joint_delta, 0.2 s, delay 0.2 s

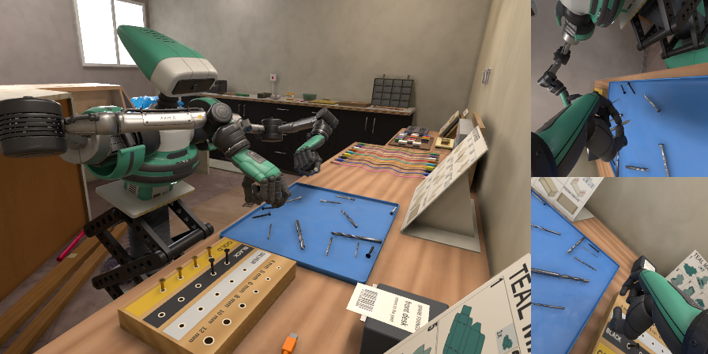R joints 139 57 -109 121 74 -68 63, 543 -152 128, 6 0 -100, 99 10 6, 12, tips 17 28 106, 17 67 108, 6 44 74, -10 41 65, -22 39 59. L joints 76 67 -46 103 124 -81 -104, 507 205 96, 43 -35 -84, 60 80 -2, 0, tips 18 -37 106, 19 -53 108, 6 -44 65, -10 -42 57, -22 -41 52. Torso joints 136. Base. Camera 862 -737 426, -46 83 -32, 87 49 4

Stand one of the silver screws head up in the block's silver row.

R445325596313713630192501i500500500m500500500r500499500l500500500 L442508553562532681385501t500497499i501503498m500500500r499500500l501501501 T499 B500500500
